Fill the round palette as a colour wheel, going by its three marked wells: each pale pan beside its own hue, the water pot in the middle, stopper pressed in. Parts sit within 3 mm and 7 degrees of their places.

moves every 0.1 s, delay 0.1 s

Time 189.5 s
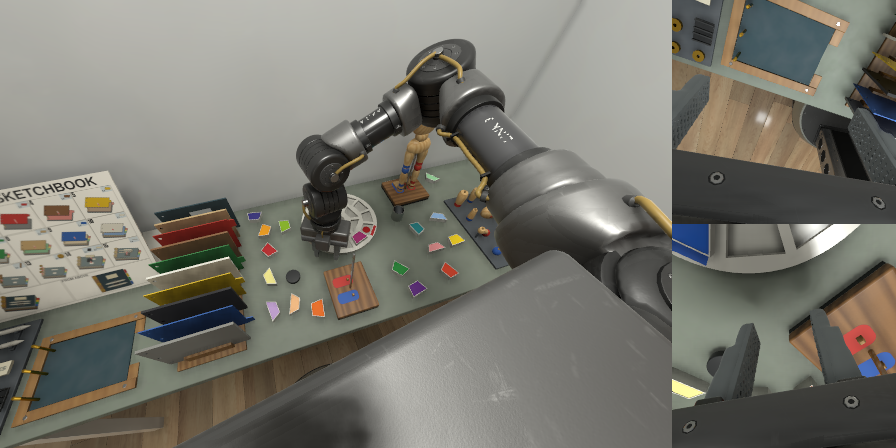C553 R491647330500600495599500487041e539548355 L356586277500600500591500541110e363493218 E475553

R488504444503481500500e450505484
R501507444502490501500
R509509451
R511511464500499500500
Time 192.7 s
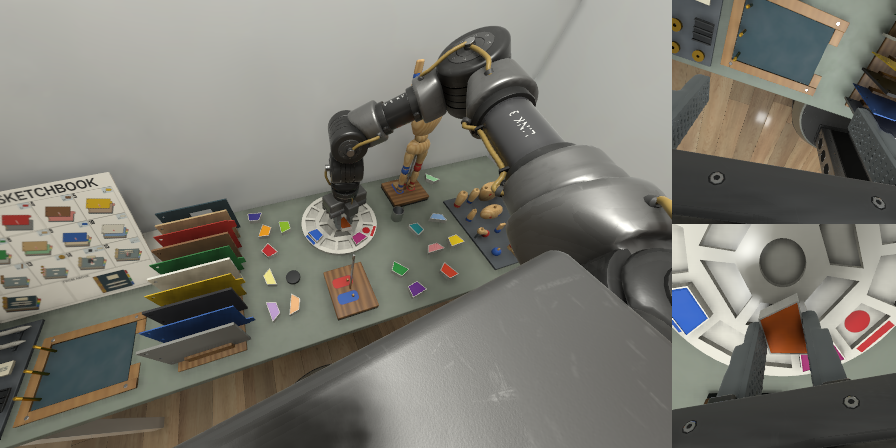C553 R507650363500600499586500552029e556545356 L356586277500600500591500541110e363493218 E475553

R529503548501490500500
R521506534500493500500
R513507521
R505507509501498500500
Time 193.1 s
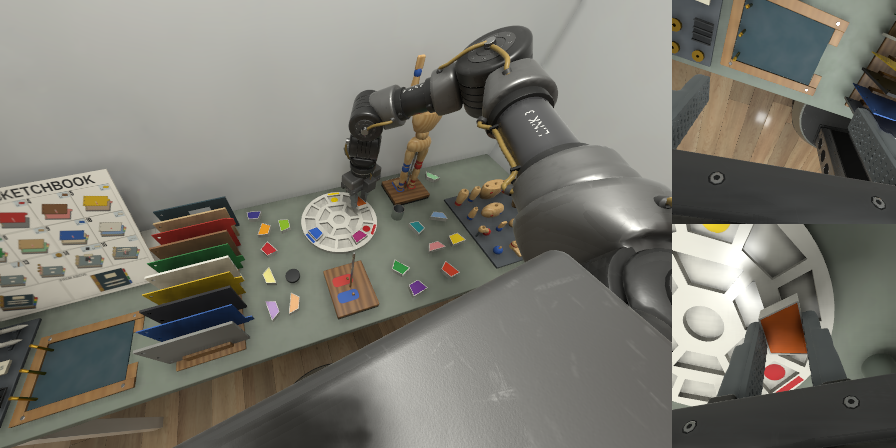C553 R518648381500600500578501562029e563545356 L356584277500600500591500541110e363492217 E475553

R501503503501499500500
hold
hold
hold
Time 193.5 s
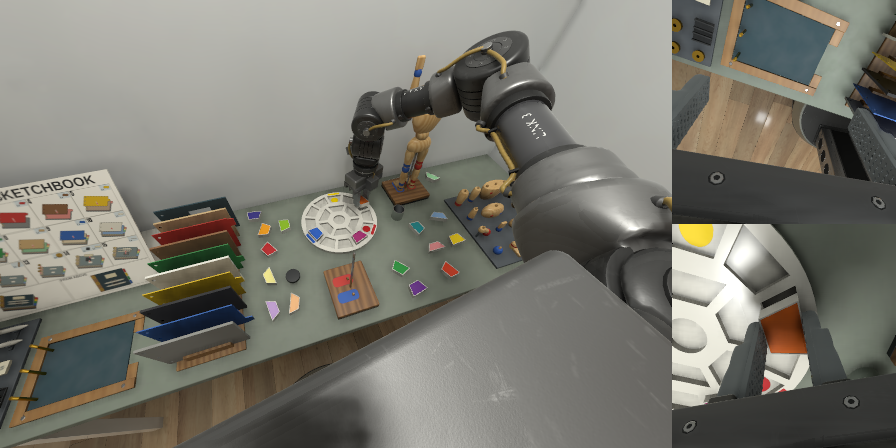C553 R519650384500600500577500563029e563546356 L357585277500600500591500541110e364492218 E475553

R500505500
R499510500
R499513499
R499512500
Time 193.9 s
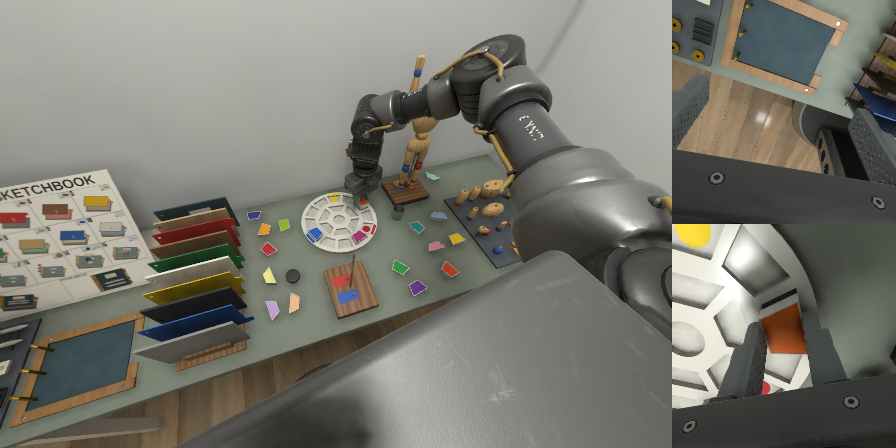C553 R519653384500600500577500563029e562547356 L356585277500600500591500541110e364492218 E475553

hold
R500503500
hold
hold
R500500500500500500510
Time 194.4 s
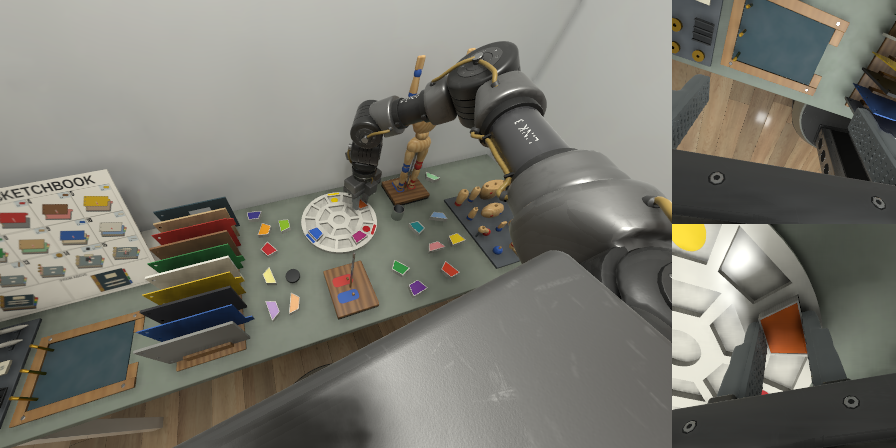C553 R519655384500600500577500563029e562550356 L356585277500600500591500541110e364492218 E475553

R500500500500500500508
hold
hold
R501494499
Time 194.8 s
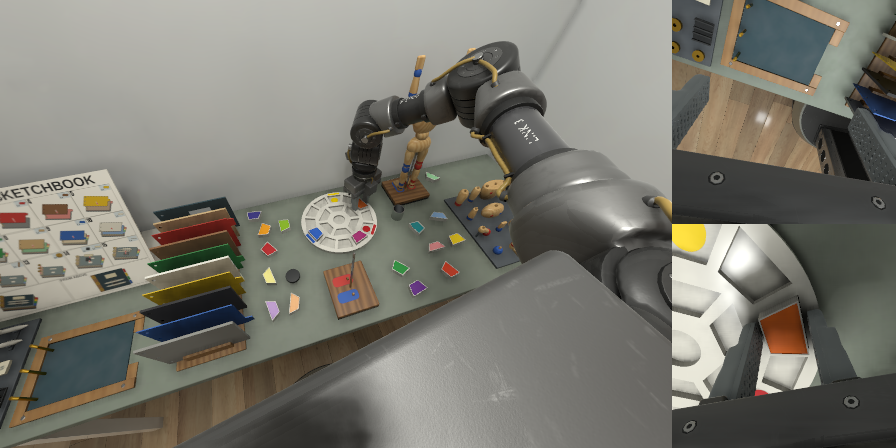C553 R519655384500600500577500563037e562550356 L356585277500600500591500541110e364492218 E475553

R502483499
R510473495500501500504
R525469487500503500500
R543474478500505500500
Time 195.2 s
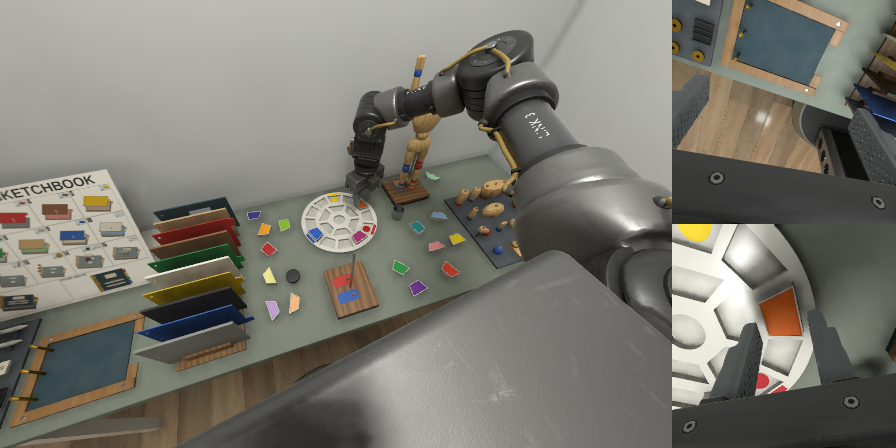C553 R521648383500600500578500563037e564546356 L357585277500600500591500541110e364492218 E475553

R557483471500506500500e567491485
R564493467499507500500e572502480
R565500466499507500500e570506475
R562507468499507499500e563511473
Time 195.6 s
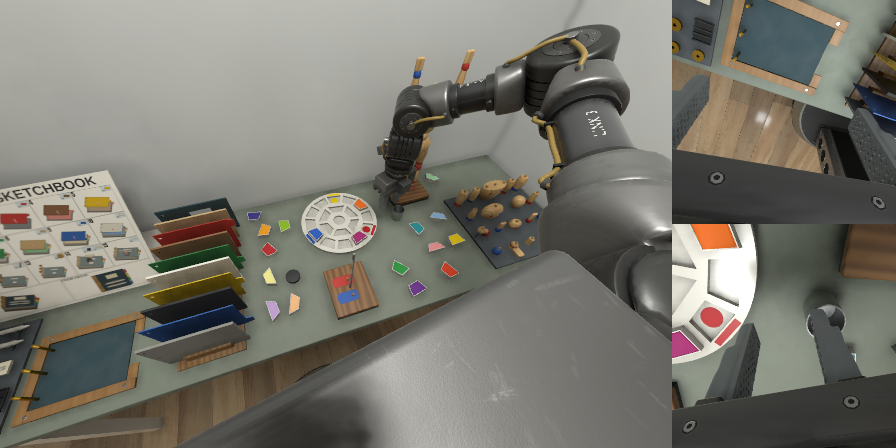C553 R542643372500600500583500556041e587543351 L356585277500600500591500541110e363493218 E475553

R554513472500506499500e553517473
R541518479500504499500
R525523487
R511519495499501500500
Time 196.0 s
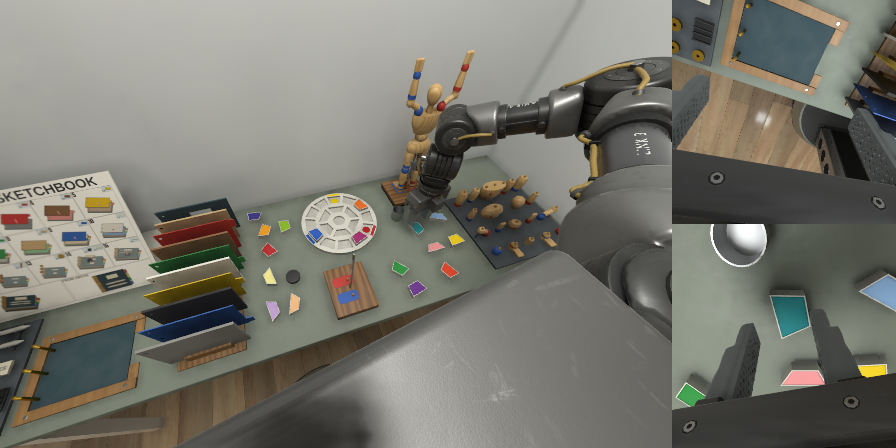C553 R561649362500600501586500550041e608548341 L356586277500600500591500541110e363493218 E475553

R503511498
hold
hold
hold
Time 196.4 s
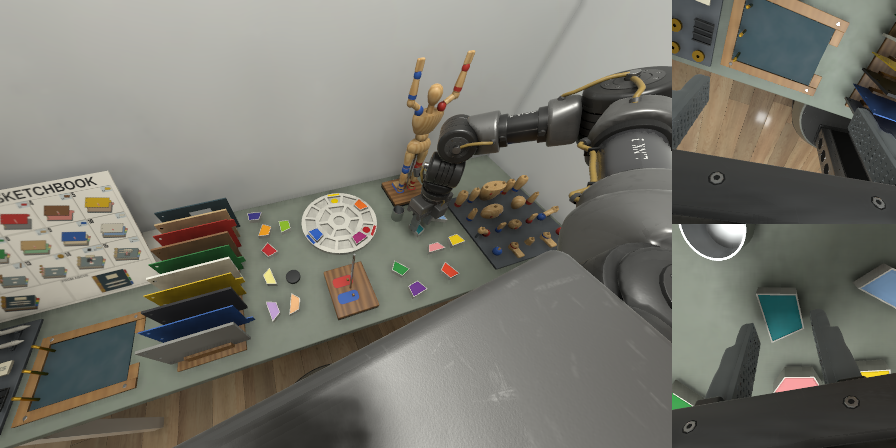C553 R563653361500600500587500550041e610551340 L357586277500600500591500541110e363493218 E475553

R499501502
R498503504501499500500
R497508503
R499512501
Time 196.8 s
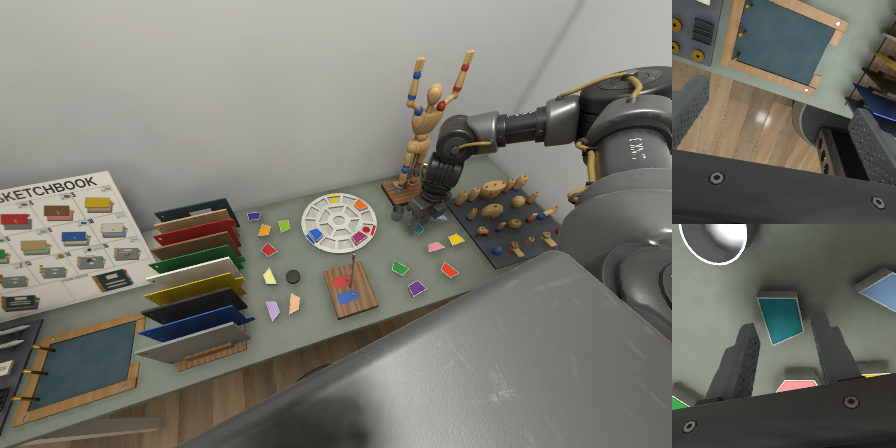C553 R562653362500600500586500550041e609551340 L356586277500600500591500541110e363493218 E475553

R500512499
R501509500500500500485
R500504500
hold
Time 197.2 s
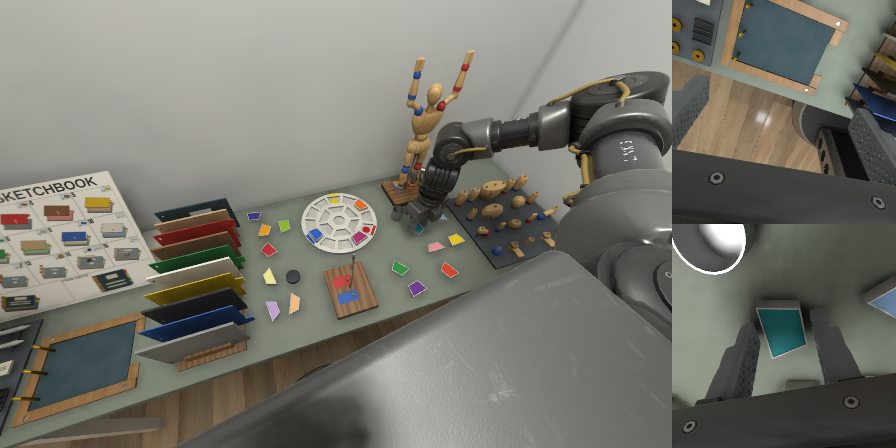C553 R562657362500600500586500551041e608553341 L356586277500600500591500541110e363493218 E475553

hold
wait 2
R500498500500501500495
R498489500
R492480501
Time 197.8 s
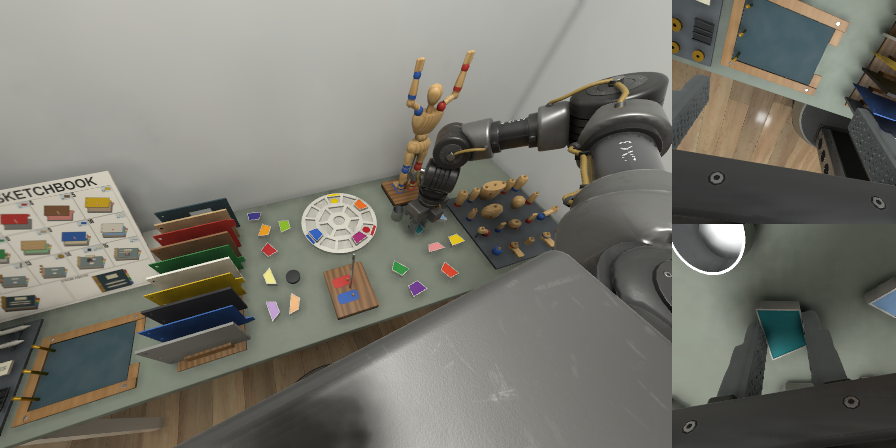C553 R562658362500600500586499551029e608553341 L356586277500600500591500541110e363493218 E475553

R474476501500503500500
R454478502500506500500
R438483503500508500500e450491526
R430487504499508500500e440493527
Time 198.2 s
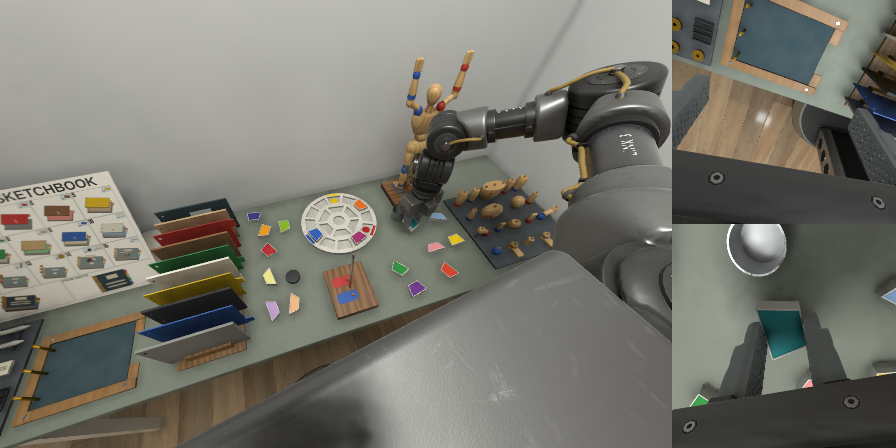C553 R553650362500600501588500547029e602550344 L356585277500600500591500541110e363493218 E475553

R428491503499509500500e436493525
R427493503500509500500
R426496503500509501500
R427501502500509501500
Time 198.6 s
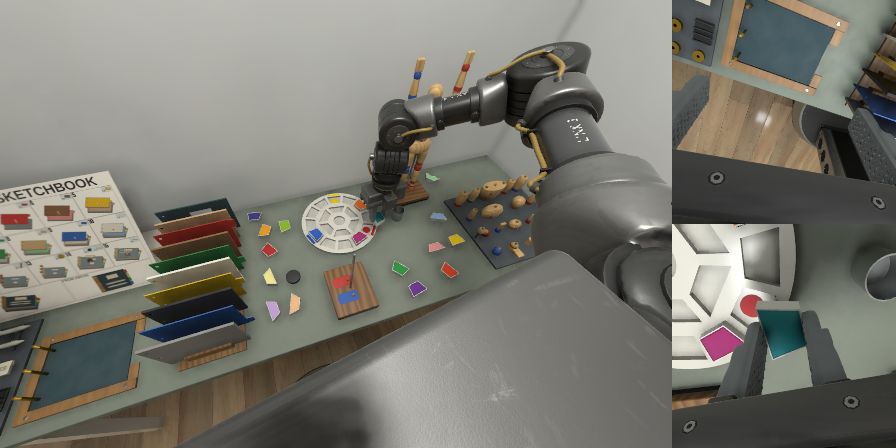C553 R527646364500600500593500536029e579548354 L356586277500600500591500541110e363493218 E475553

R426503503500509501500
R428505503501509500500
R432507503501509500500
R441508502501508500500
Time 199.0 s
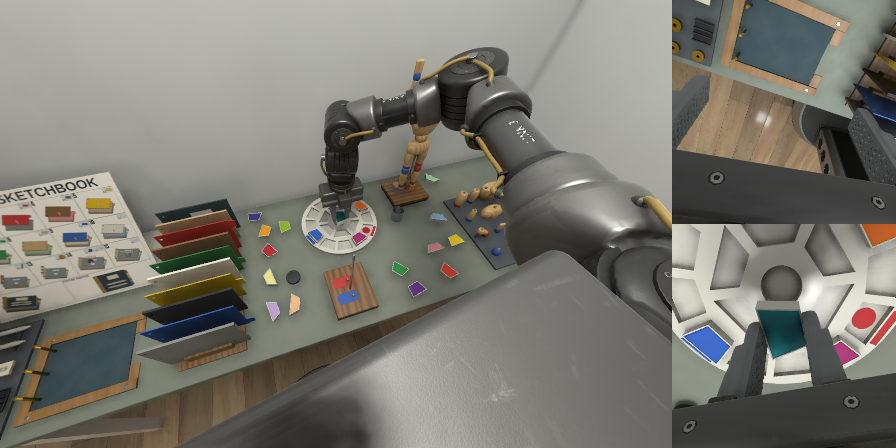C553 R499647365500600500597500525029e553552356 L357586277500600500591500541110e363493218 E475553

R457510502500506500500
R473511501
R487508501
hold
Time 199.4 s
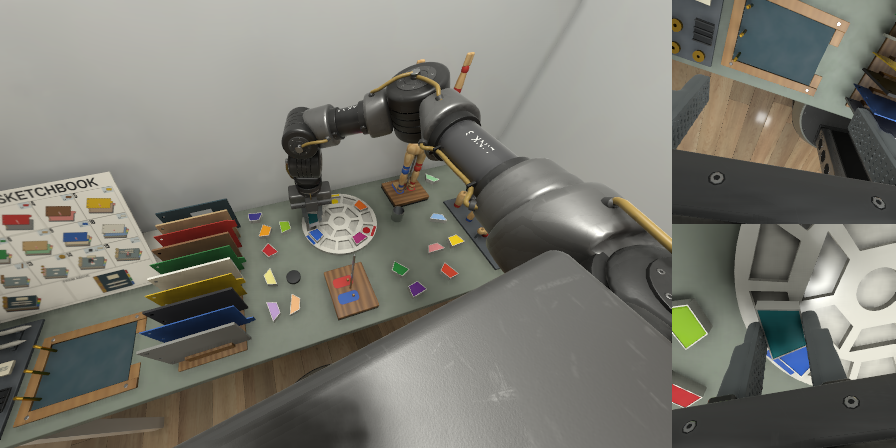C553 R481651366501600500599499517029e535556354 L357587277500600500591500541110e363493218 E475553

hold
hold
hold
R501505500500501500500
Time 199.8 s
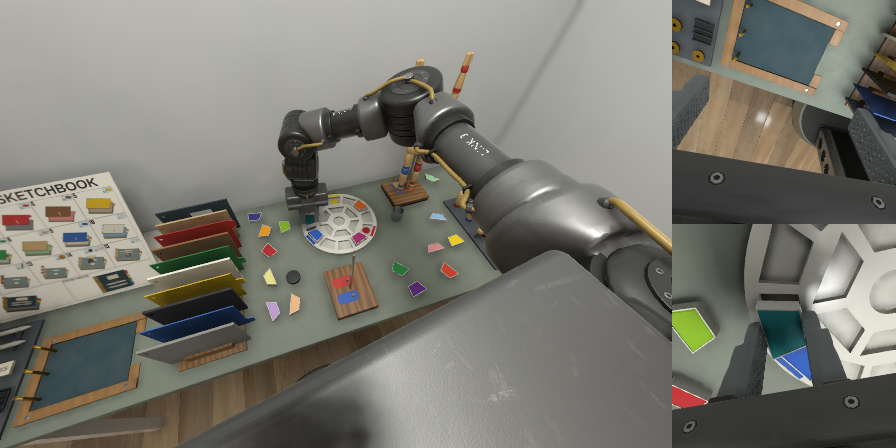C553 R480652366500600500599500517029e533557354 L356586277500600500591500541110e363493218 E475553

R501510500
R501513500
R500511500
R500508500
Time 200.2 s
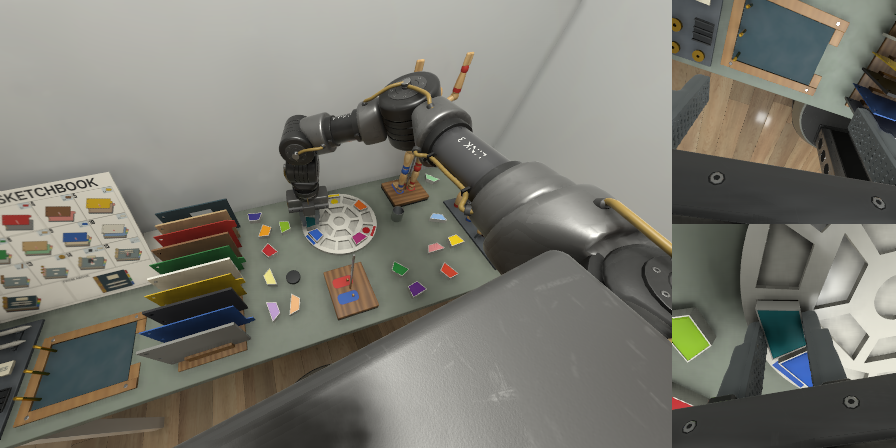C553 R480656366500600500599500516029e532559353 L356586277500600500591500541110e363493218 E475553

hold
hold
hold
hold
R500501500501500501510
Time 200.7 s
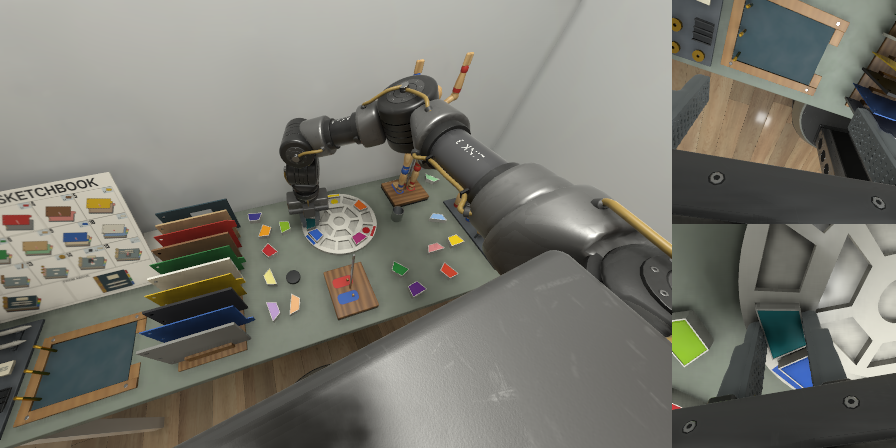C553 R480657366500600500599500516029e532560353 L356586277500600500591500541110e363493218 E475553

R500501500501500500508
hold
R500500500500500500500
R500495500e501493501
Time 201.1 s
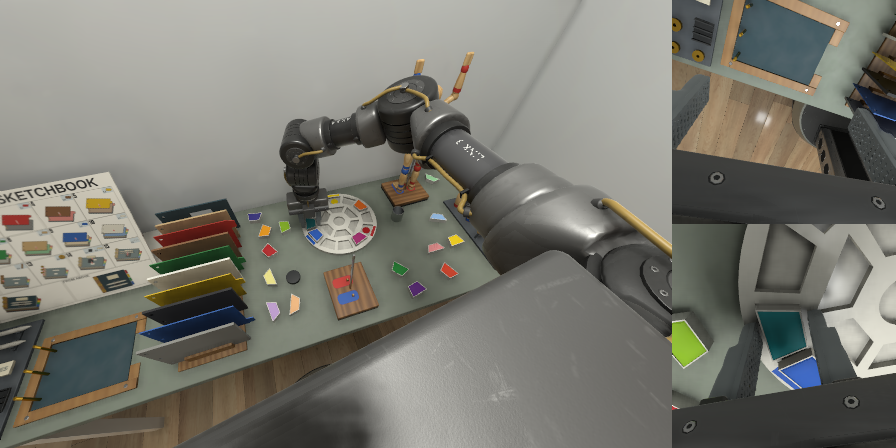C553 R480657366500600500599500516037e532560353 L356586277500600500591500541110e363493218 E475553

R499486500
R490481499500497500504
R474481498500494500500
R461489495499491500500
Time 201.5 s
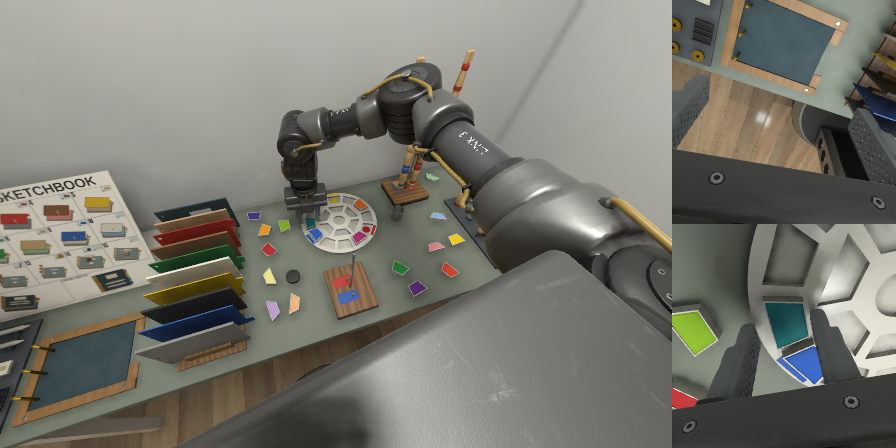C553 R477651366500600500598500518041e532556353 L356585277500600500591500541110e363493218 E475553

R455496496500491500500
R461504496500492500500
R473510497500494500500
R486510499
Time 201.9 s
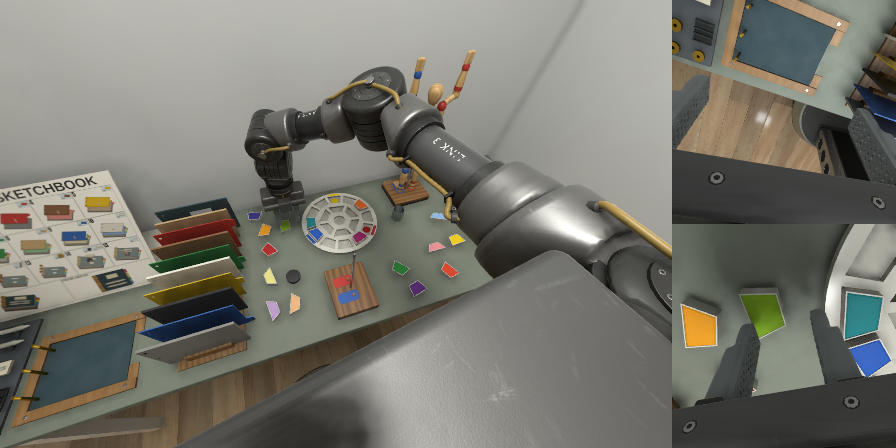C553 R462650364500600500596500529041e517555348 L357586277500600500591500541110e364493218 E475553

hold
hold
hold
hold
R499508500500499500500
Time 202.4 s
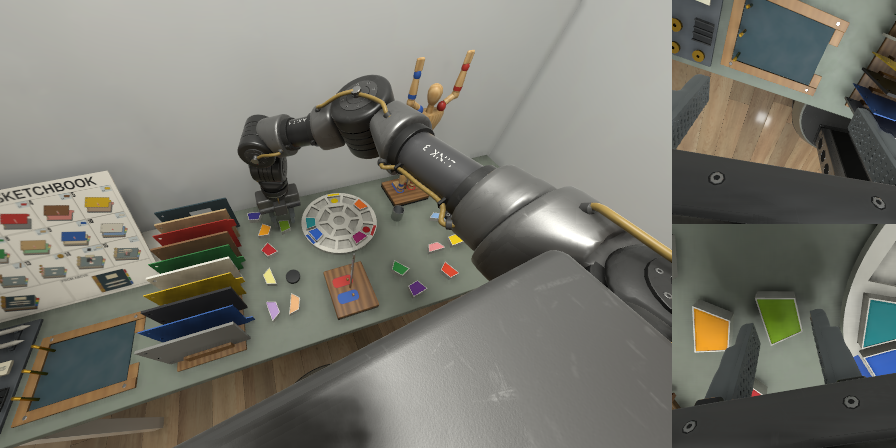C553 R460652364500600500595500530041e512557346 L357585277500600500591500541110e363493218 E475553

R498515500
R499516500
R500509501501500500485
hold
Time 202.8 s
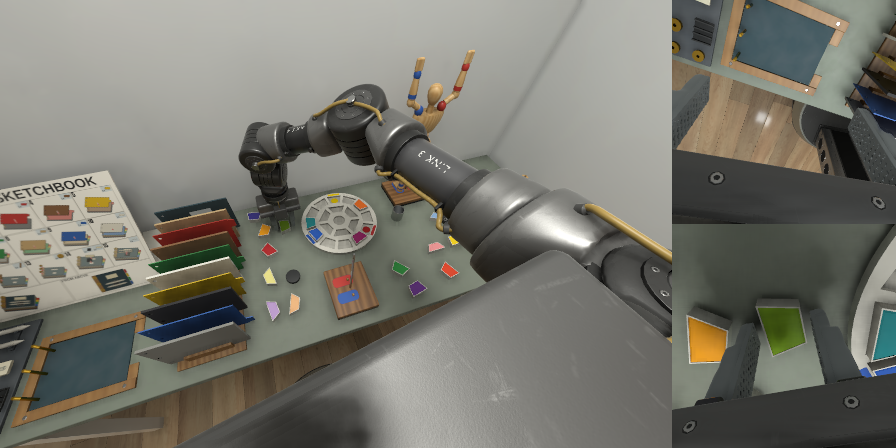C553 R460657364500600500595500531041e511560345 L357585277500600500591500541110e363493218 E475553

R500501500
hold
R500499500
R502490500500501500496
R507480501500505500500
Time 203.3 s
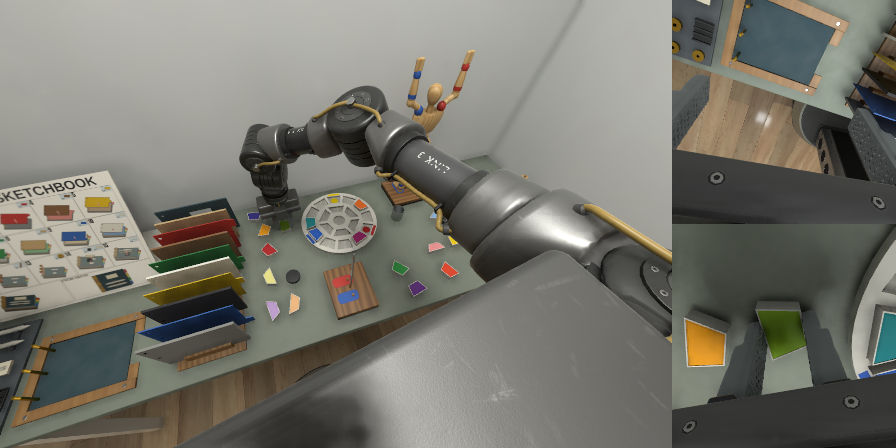C553 R459657364500600500595500531029e511561345 L356585277500600500591500541110e363493218 E475553

R522477502500517500500
R538483504500530500500
R550490509499542500500
R551495517499547500500e550497516
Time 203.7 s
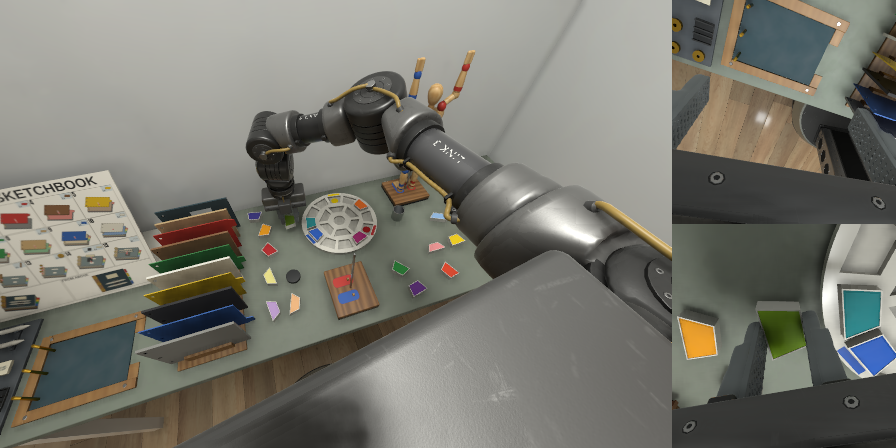C553 R467650365500600501599500513029e520557350 L357586277500600500591500541110e364493218 E475553

R543497529499549500500e536493510
R532497539500548500500
R521499542500542500500
R515501539500535500500
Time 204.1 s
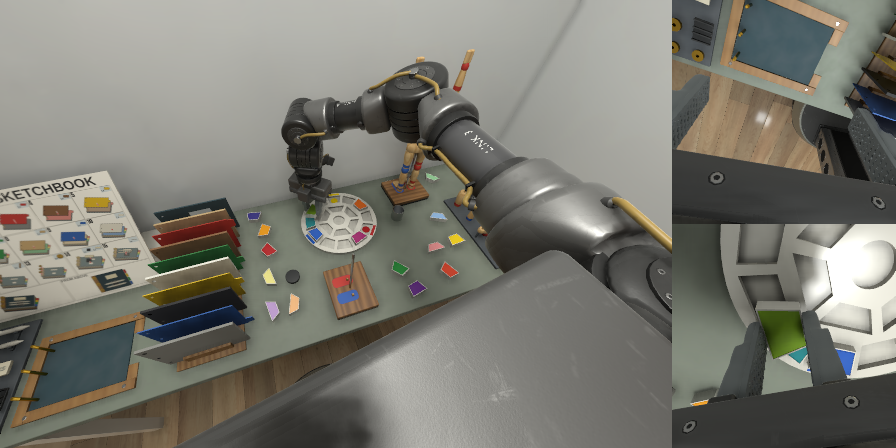C553 R483649374500600500588500452029e535555354 L356585277500600500591500541110e363493218 E475553

R509506529500524500500
R506508518501515500500
R502506507
R501502502
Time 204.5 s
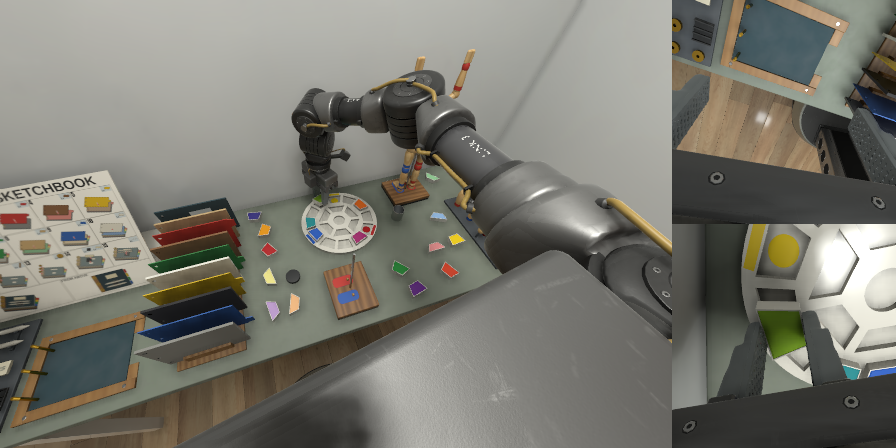C553 R487650386500600500565500424029e534559354 L356585277500600500591500541110e363492218 E475553

hold
R500500500500500500500
hold
R500502500
R500507500
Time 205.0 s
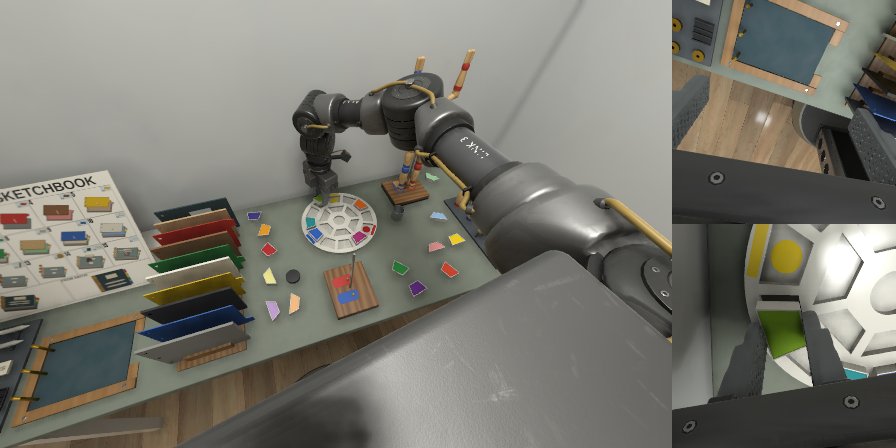C553 R488651387500600500564500423029e534559354 L356585277500600500591500541110e363493218 E475553

R500511500
R500512500
R500510500
hold
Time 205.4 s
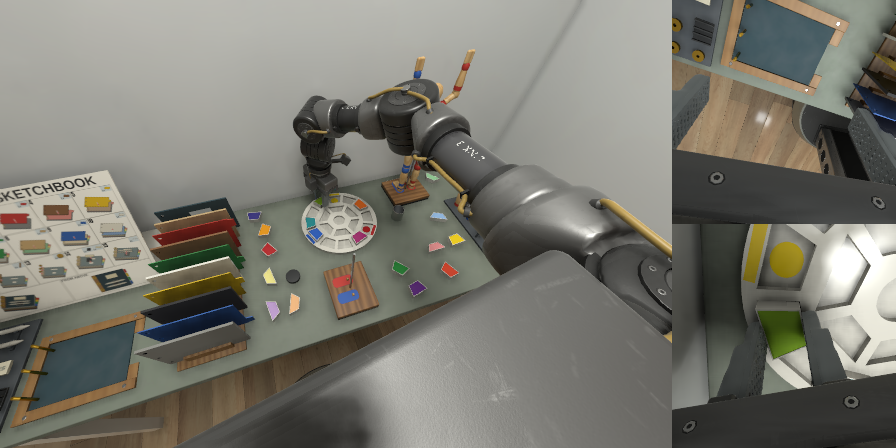C553 R488655387500600500564500423029e533561353 L357585277500600500591500541110e363492218 E475553

hold
hold
R500501500499500499510
R500501500499500499508
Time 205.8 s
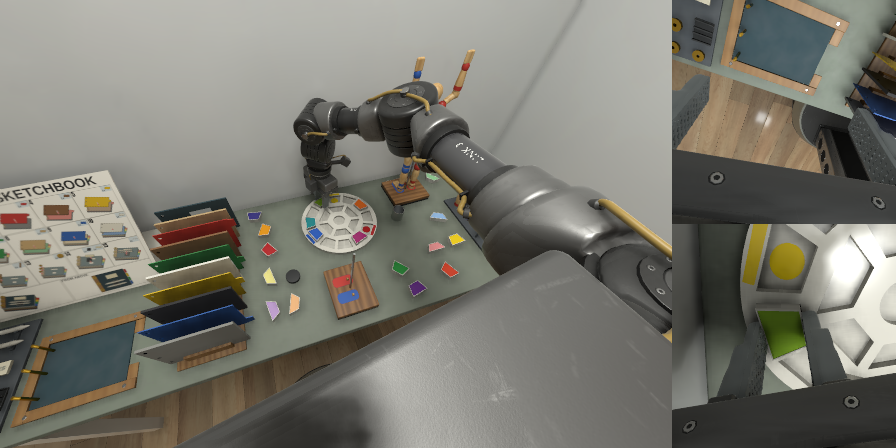C553 R488656387500600500564500423029e533562353 L356585277500600500591500541110e363493218 E475553

hold
hold
hold
hold
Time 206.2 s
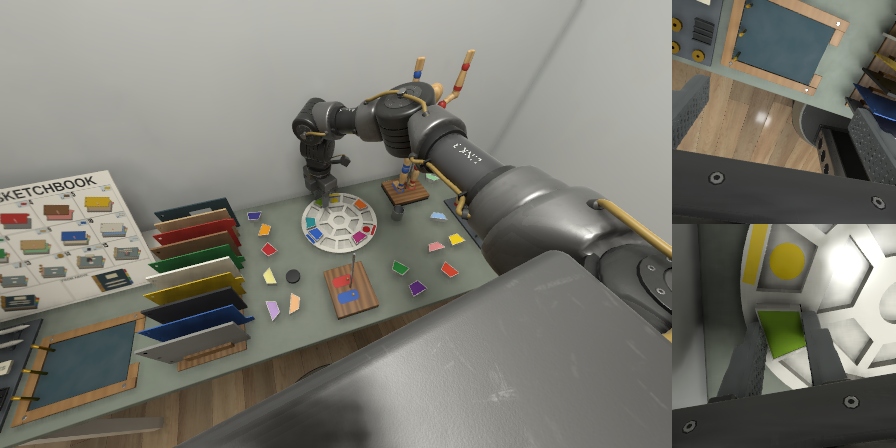C553 R488656387500600500564499423029e531562353 L356585277500600500591500541110e363493218 E475553

hold
hold
R499494499
R497485497501498501500
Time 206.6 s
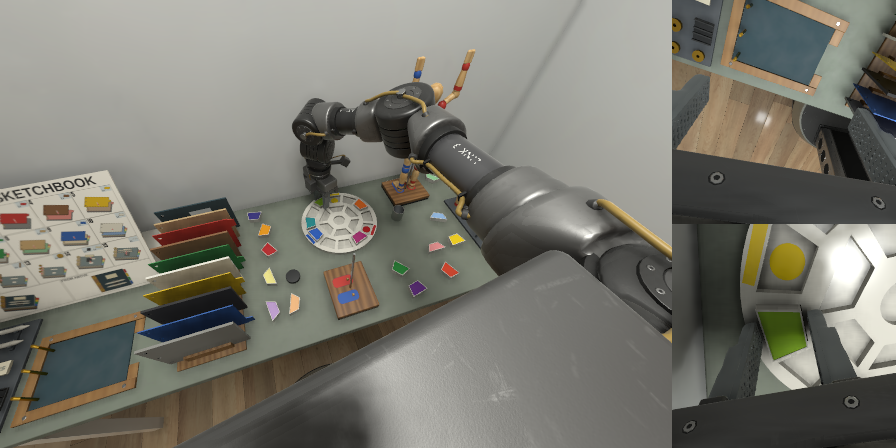C553 R488656387501600500564499423037e531563353 L357585277500600500591500541110e363493218 E475553

R487479492501493501504
R472481482500485500500
R457486472500478500500
R448492465500473500500
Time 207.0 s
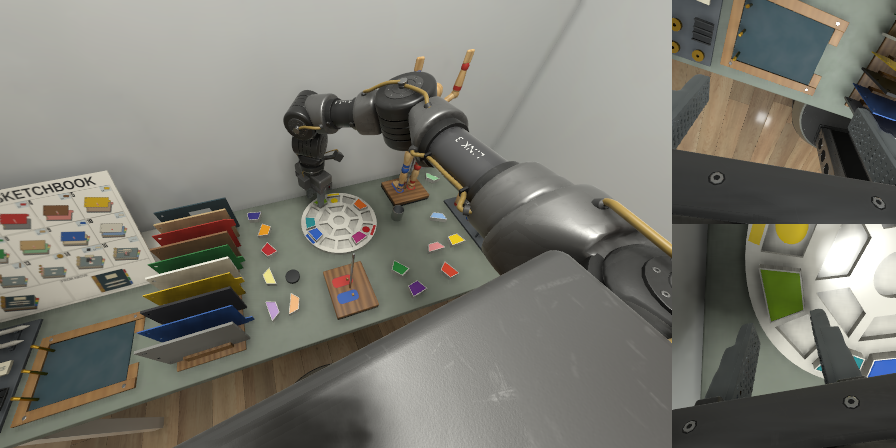C553 R480649383500600500573500431041e530558353 L356585277500600500591500541110e363493218 E475553

R445496464500472500500
R444500464500471500500
R446503465500472500500
R451506468500475500500
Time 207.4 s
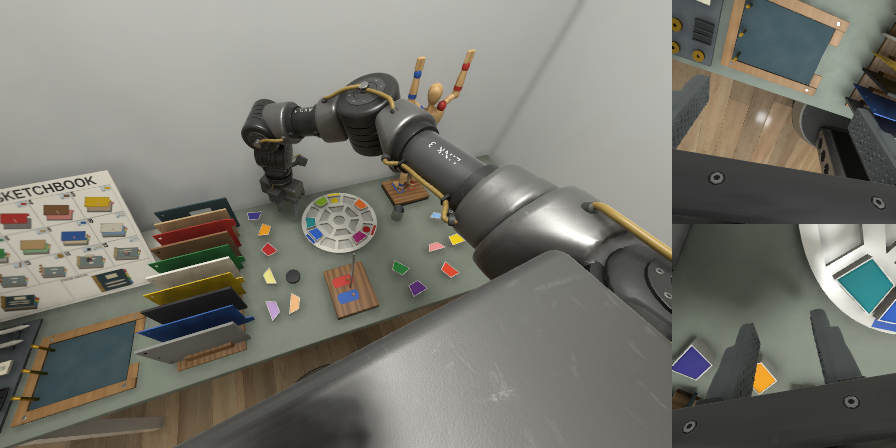C553 R460648369500600500593500463041e514557347 L356585277500600500591500541110e363492218 E475553

R461509474500480500500
R473511482500486500500
R485510490500492500500
R494506496500496500500
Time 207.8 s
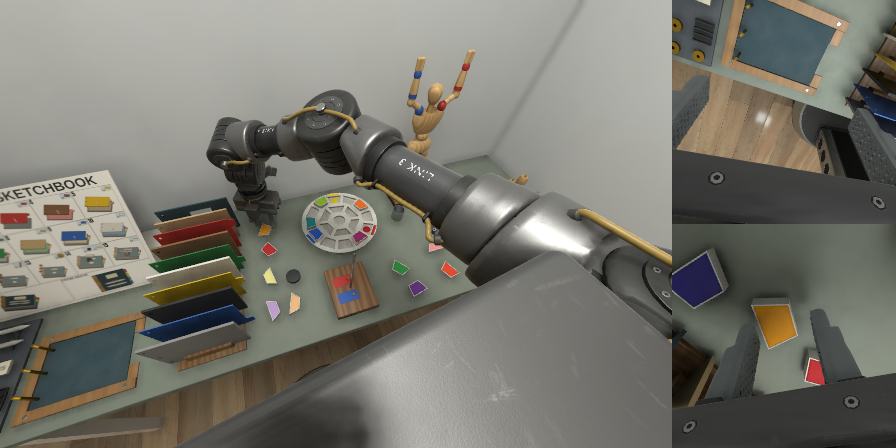C553 R446651360500600500599500486041e499559338 L357585277500600500591500541110e364492218 E475553

hold
hold
hold
R499507500
R498514500500499500500
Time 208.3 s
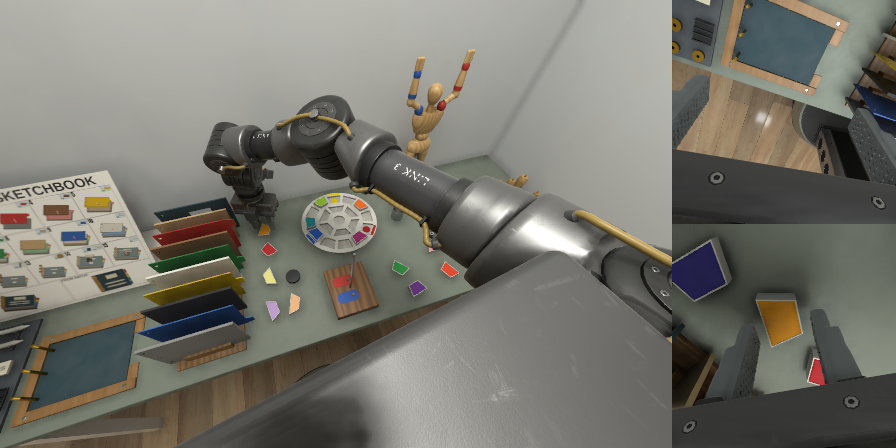C553 R445652360500600500599500488041e497560336 L357585277500600500591500541110e363493218 E475553

R499515500
R500509501500500500485
R500504500
hold
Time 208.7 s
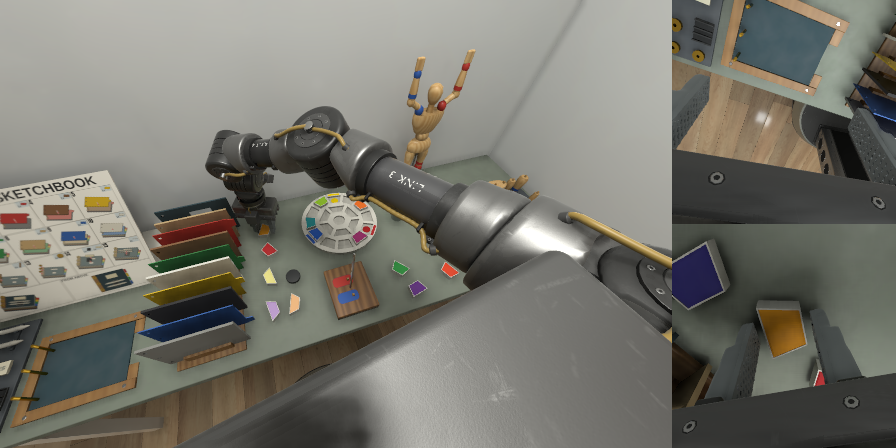C553 R445657360500600500599500489040e495564334 L357585277500600500591500541110e363493218 E475553

hold
R501498500
R503490501500501500495
R507480504500505500500e512481512
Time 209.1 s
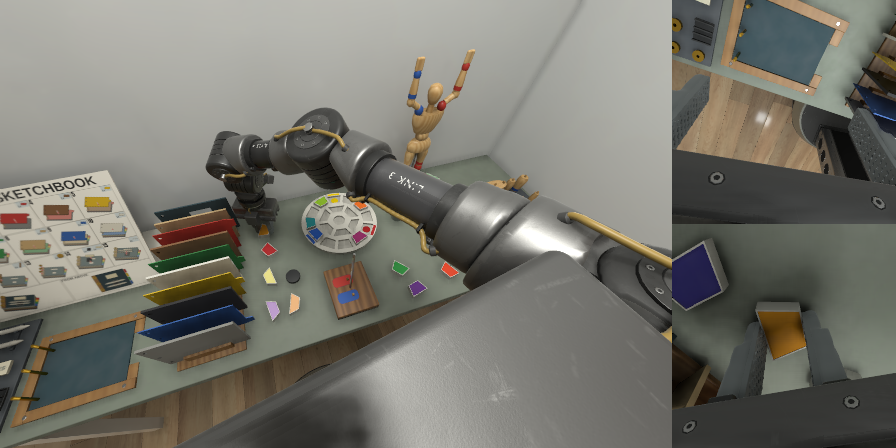C553 R445657360500600500599500489029e495564334 L357585277500600500591500541110e363492218 E475553

R521476510500517500500
R537478518500529500500
R550483524500539501500
R555488526500543501500e556489531
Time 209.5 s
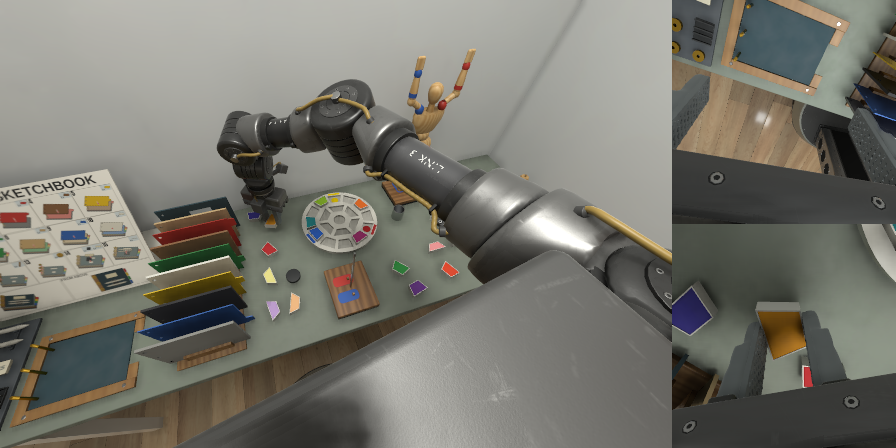C553 R452649363500600501595500470029e505557342 L357585277500600500591500541110e364492218 E475553

R557491527499546500500e553487525
R557493527499546500500e551489521
R556497527499546500500e551499517
R557499527500546500500e549497514
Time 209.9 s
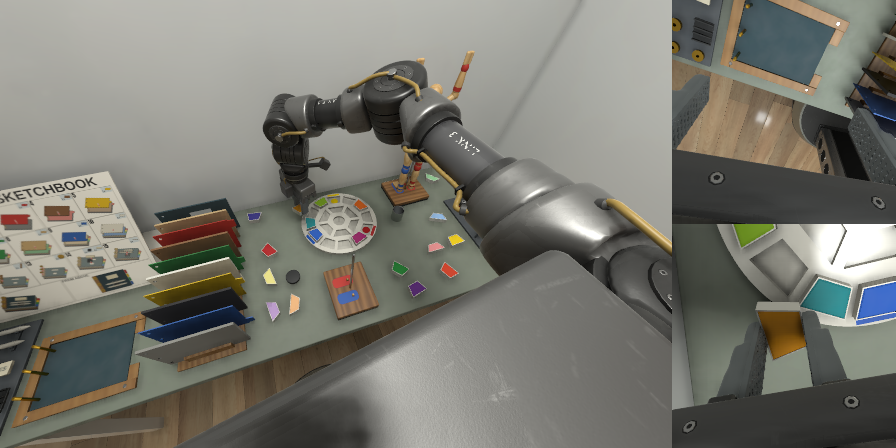C553 R476646374500600500557500418029e525554352 L357586277500600500591500541110e363493218 E475553

R557503527500546499500e545499510 Le500500500
R558505527500547499500e544503507
R552508524500543500500e541510505
R546507522500538500500e534508503
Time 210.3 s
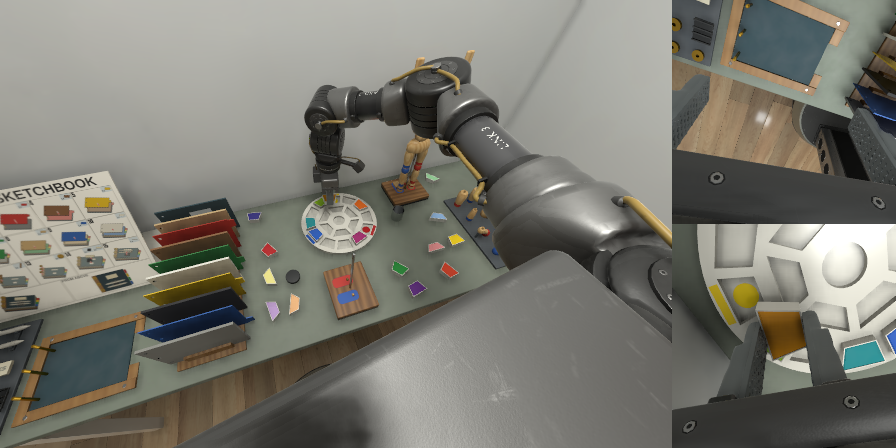C553 R497647384500600500500500400029e543554356 L356586277500600500591500541110e363493218 E475553

R534510516500528500500
R523511511500518500500
R511509505500509500500
hold
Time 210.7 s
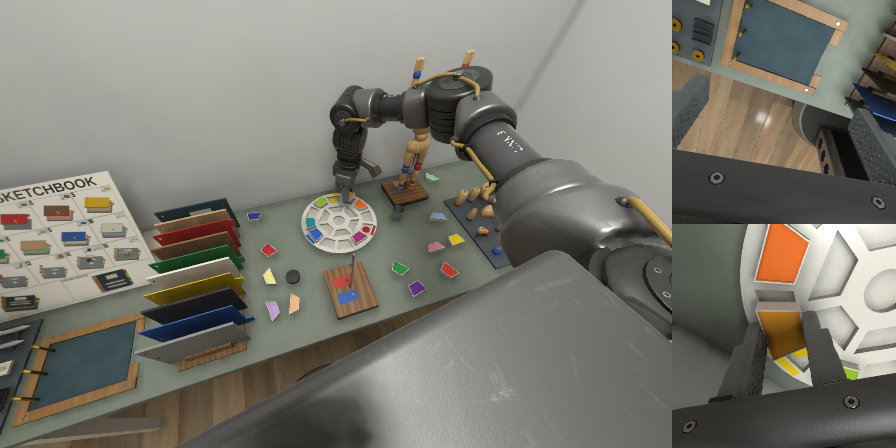C553 R509651390500600500466500406029e553557356 L356585277500600500591500541110e363493218 E475553

hold
hold
hold
R500504500
R500509500
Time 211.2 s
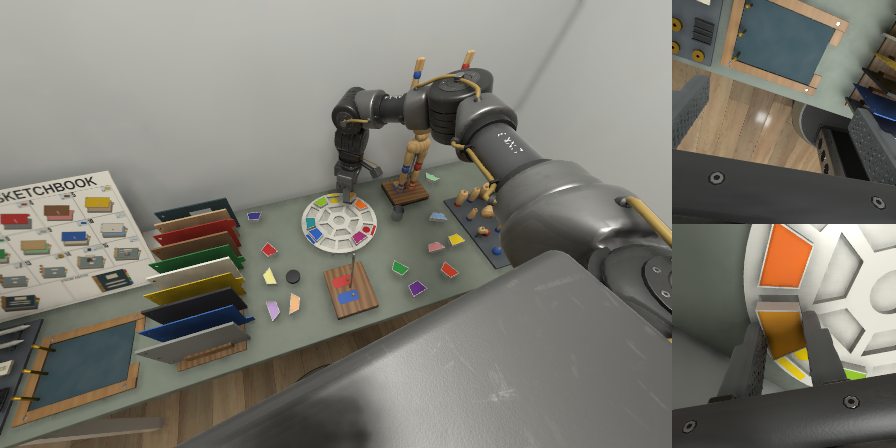C553 R510651390500600500465500406029e554558356 L356585277500600500591500541110e363493218 E475553

R500512500
R500512500
R500507500
hold
